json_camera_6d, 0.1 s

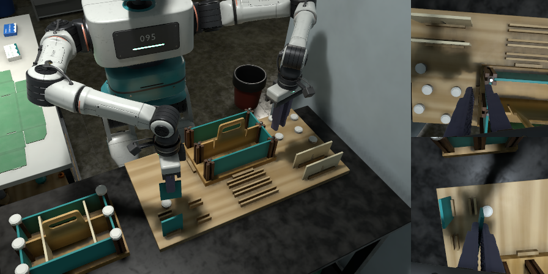R -101 142 1036, -3 69 72, -21 -71 67, 5. L 240 -42 1186, -3 70 72, -79 43 -44, 22. Base. Camera 986, 2 -69 -72
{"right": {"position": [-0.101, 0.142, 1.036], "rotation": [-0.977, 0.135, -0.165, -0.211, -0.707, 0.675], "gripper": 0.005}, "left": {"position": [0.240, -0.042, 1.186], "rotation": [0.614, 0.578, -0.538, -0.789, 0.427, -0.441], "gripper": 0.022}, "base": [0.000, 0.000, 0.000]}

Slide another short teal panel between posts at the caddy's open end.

{"right": {"position": [-0.090, 0.119, 1.037], "rotation": [-0.998, 0.022, -0.057, -0.055, -0.722, 0.690], "gripper": 0.000}, "left": {"position": [0.262, -0.040, 1.177], "rotation": [0.730, 0.507, -0.459, -0.683, 0.516, -0.517], "gripper": 0.022}, "base": [0.000, 0.000, 0.000]}
